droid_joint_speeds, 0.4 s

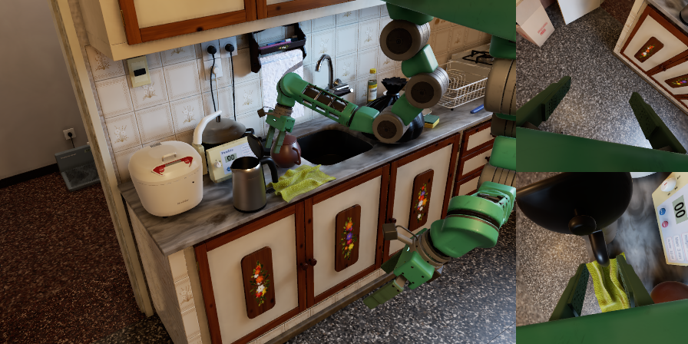R joints 44 -29 51 86 62 -120 -19, 366 -473 195, 37 13 -92, 35 -94 0, 47. L joints 42 -47 51 111 86 -133 157, 323 338 271, 45 -37 -81, -67 -74 -3, 104. Torso joints 423. Base. Camera 653 944 930, -14 -86 -50, -98 20 -7

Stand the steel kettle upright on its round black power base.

[-0.11, 0.12, -0.22, -0.14, -0.23, 0.38, -0.19, 0.55, 0.00, 0.00, 0.00, 0.00, 0.00, 0.00, 0.00, 0.00, 0.000, 0.000, 0.000, 0.000]
